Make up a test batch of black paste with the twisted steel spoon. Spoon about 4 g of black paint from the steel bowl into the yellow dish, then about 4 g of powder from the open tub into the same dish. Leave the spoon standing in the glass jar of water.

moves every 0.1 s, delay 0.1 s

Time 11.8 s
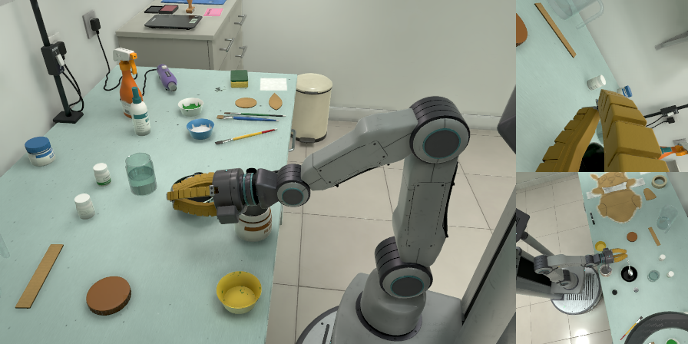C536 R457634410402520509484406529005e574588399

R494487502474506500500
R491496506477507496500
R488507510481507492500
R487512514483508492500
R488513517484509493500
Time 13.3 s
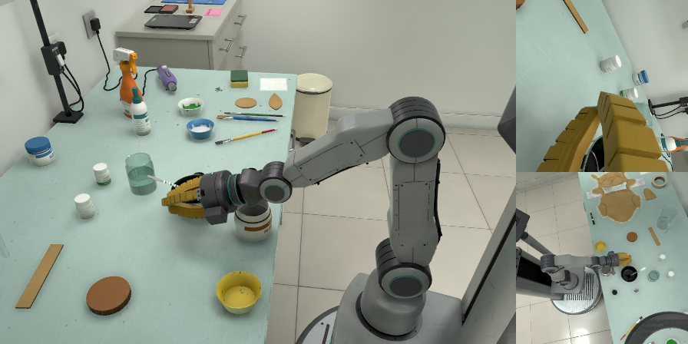C536 R452644418407533514471408527001e565589401

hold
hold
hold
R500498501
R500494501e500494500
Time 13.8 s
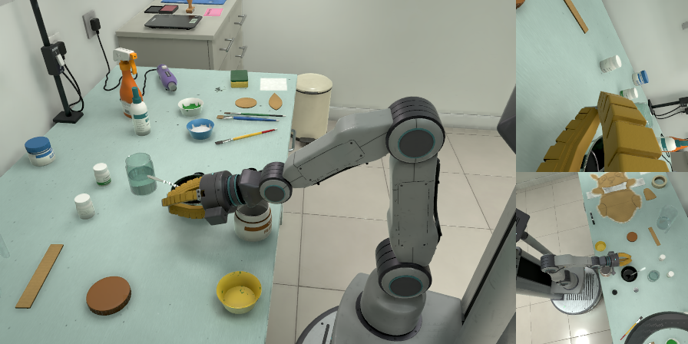C536 R452645418407533514471408527001e565589401

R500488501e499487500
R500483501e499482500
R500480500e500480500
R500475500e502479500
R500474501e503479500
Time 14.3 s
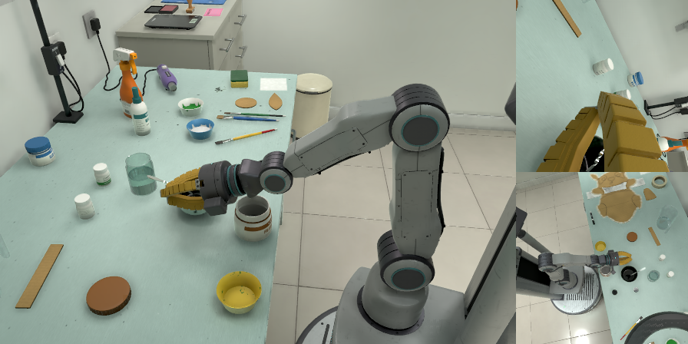C536 R452637418407533514471408527001e565582401

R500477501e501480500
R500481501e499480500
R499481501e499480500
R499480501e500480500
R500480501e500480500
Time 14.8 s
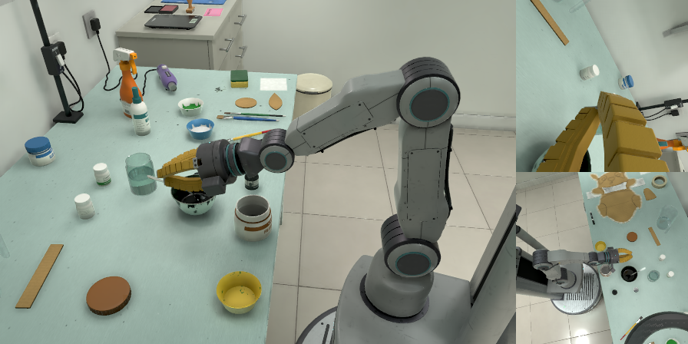C536 R452625418407533514471408527001e566571401

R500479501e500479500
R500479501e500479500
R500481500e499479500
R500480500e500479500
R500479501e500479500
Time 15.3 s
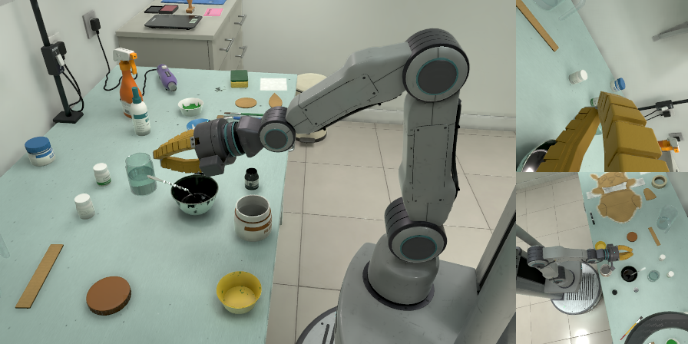C536 R452614418407533514471408527001e566560401

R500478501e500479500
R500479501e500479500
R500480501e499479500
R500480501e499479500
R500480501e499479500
